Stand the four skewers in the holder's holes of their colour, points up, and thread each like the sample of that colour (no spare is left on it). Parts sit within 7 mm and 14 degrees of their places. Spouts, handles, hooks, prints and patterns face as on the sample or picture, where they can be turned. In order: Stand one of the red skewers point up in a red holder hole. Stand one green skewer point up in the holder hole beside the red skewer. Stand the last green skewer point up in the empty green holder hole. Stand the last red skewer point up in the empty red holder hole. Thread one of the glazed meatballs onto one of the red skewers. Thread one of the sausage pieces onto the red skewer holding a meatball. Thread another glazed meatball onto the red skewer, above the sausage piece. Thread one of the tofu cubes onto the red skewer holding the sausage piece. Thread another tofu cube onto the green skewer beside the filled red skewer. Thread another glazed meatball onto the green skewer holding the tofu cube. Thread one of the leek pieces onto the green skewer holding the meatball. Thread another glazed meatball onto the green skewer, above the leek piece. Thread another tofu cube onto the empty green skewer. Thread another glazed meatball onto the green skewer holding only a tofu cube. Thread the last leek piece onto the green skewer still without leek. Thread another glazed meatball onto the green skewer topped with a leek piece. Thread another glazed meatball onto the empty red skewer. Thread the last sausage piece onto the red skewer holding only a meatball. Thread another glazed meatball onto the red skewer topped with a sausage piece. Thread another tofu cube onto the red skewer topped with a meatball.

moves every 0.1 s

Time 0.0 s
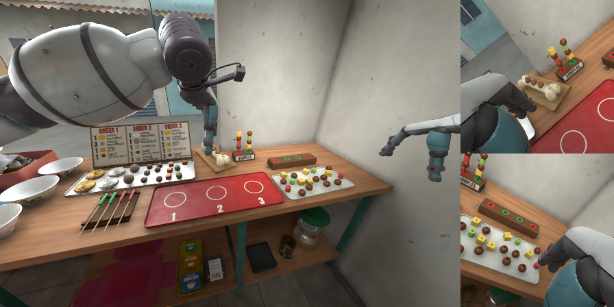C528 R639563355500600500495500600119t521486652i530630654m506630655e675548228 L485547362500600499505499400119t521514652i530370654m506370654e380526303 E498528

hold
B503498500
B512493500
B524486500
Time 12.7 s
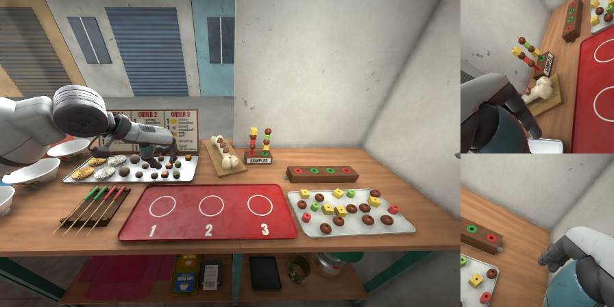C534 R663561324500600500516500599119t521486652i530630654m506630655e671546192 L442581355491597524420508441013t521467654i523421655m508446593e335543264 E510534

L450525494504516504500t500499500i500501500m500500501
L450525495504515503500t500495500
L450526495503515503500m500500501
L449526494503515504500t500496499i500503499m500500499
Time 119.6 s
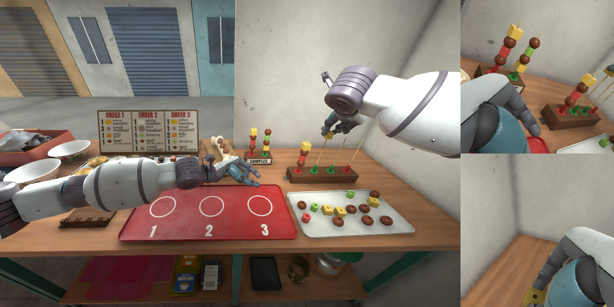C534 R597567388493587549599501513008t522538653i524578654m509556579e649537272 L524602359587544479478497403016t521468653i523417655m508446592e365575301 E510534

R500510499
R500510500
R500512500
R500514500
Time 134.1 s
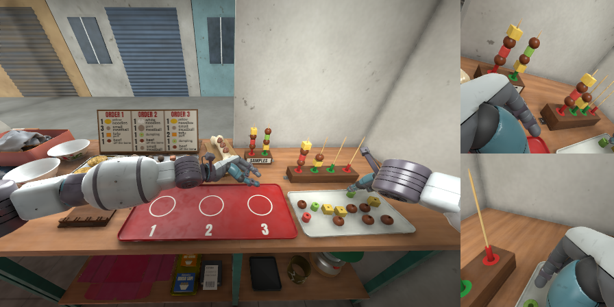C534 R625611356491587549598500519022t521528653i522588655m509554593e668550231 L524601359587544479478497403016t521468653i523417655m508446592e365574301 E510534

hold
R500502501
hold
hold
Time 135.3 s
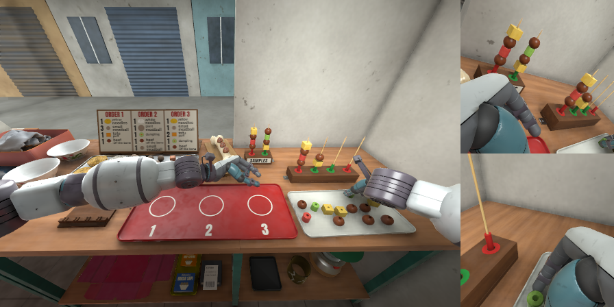C534 R625619359491587549598500519011t521534654i523578655m509554593e667553234 L524601359587544479478497403016t521468653i523417655m508446592e365574301 E510534

Rt500501500i500498500
R500500500t501508498i502491498m500500498
Rt502516496i503484495m500499496
Rt502521493i504479492
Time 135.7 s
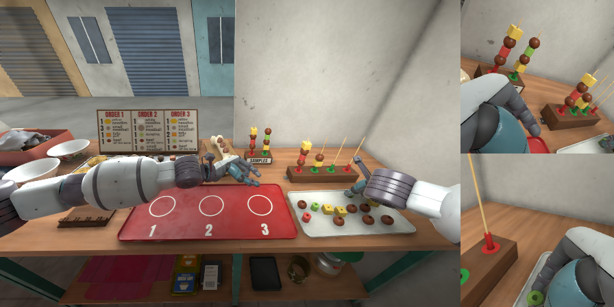C534 R625620359491587549598500519007t521537653i524575655m509554591e667553234 L524601359587544479478497403016t521468653i523417655m508446592e365574301 E510534

R500499500m500500496
R500495500t503521494i503479493m500500496
R499489500i502480493m500500496
R497478502m500500496e500491502
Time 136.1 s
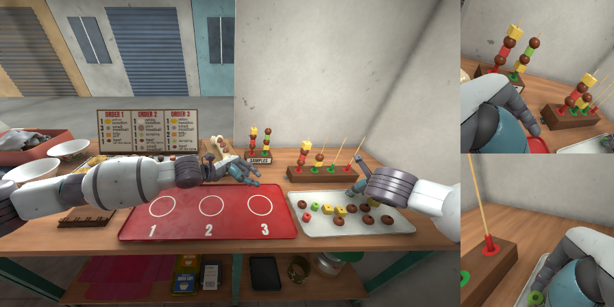C534 R625618359491587549598500519005t520538653i525574655m509554586e667553233 L524601359587544479478497403016t521468653i523417655m508446592e365574301 E510534

R493468505m500500496e500488505
R488459511e497487514
R482458515t505520494m500500496
R479455520
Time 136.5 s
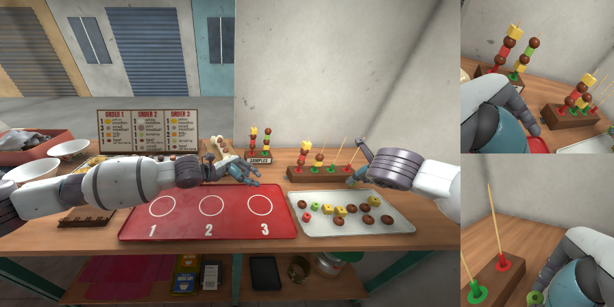C534 R620603362491587549598500519005t521538653i524574655m509554582e666548238 L524601359587544479478497403016t521468653i523417655m508446592e365574301 E510534

R476456521
R476454521m500502499e490485530
R476454521500499500500e488483531
R477454521e486482532
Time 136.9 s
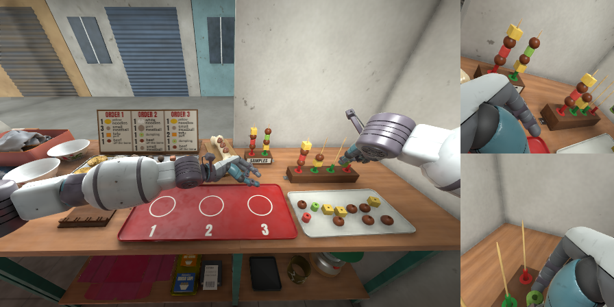C534 R611585370491587549598500519006t521538653i524574655m509555579e662543250 L524601359587544479478497403016t521468653i523417655m508446592e365574301 E510534

R476457520e485484532
R477456520e485482530
R479460518
R484470514
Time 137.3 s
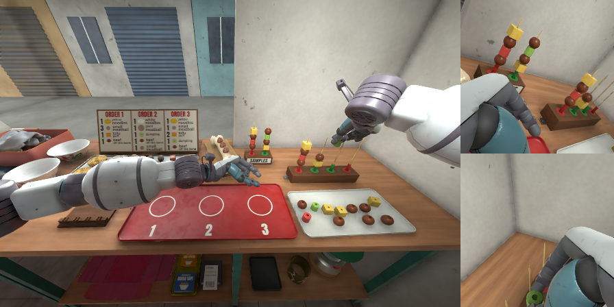C534 R602568378490587549598500520006t521538653i524574655m509556579e656536261 L524601359587544479478497403016t521468653i523417655m508446592e365574301 E510534

R490481509
R496491504
hold
R500500500
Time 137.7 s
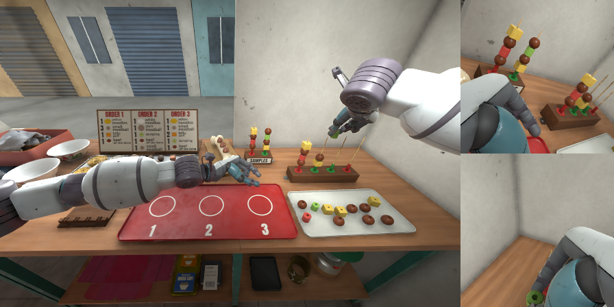C534 R599563380490587549598500520006t521538653i524574655m509556579e653535265 L524601359587544479478497403016t521468653i523417655m508446592e365574301 E510534

hold
hold
R500501505
R499501509
R498503514
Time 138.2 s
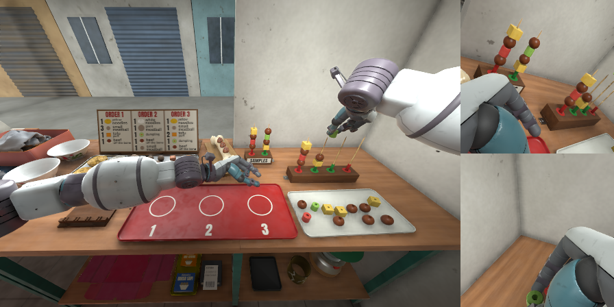C534 R598563383490587549598500520006t521538653i524574655m509556579e653535266 L524601359587544479478497403016t521468653i523417655m508446592e365574301 E510534

R498504516500500499500
R498507513
R499509507e499501502
R500512502501500500500e500502500
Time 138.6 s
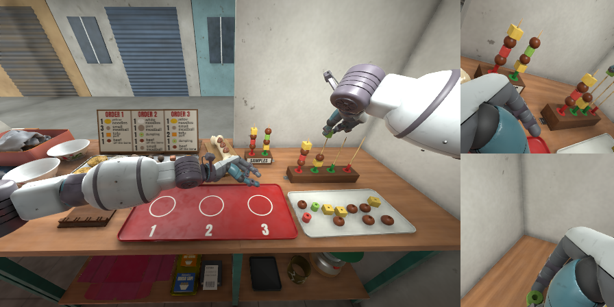C534 R598566387491587549598499520006t521538653i524574655m509556579e651536269 L524601359587544479478497403016t521468653i523417655m508446592e365574301 E510534

R501514500
R500519500
R500524500
R500530501
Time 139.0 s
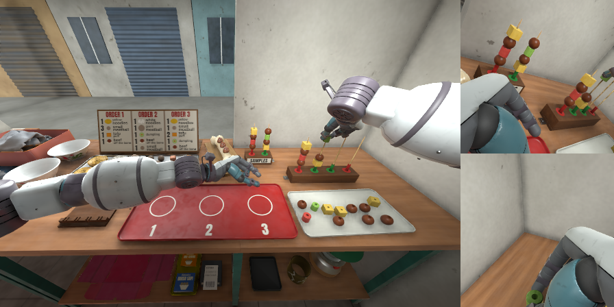C534 R598572387491586550598499520006t523538653i524574655m509556579e651538269 L524601359587544479478497403016t521468653i523417655m508446592e365574302 E510534

R500532501e501510499
R500533501
R500531500
R500527500
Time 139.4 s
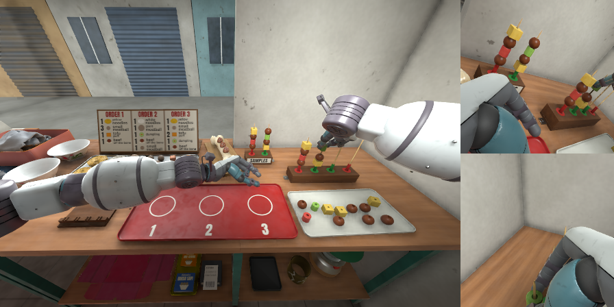C534 R598583387491586550598499520006t523538653i524574655m509556579e652542269 L524601359587544479478497403016t521468653i523417655m508446592e365574301 E510534

R500521500
R500514500
hold
hold
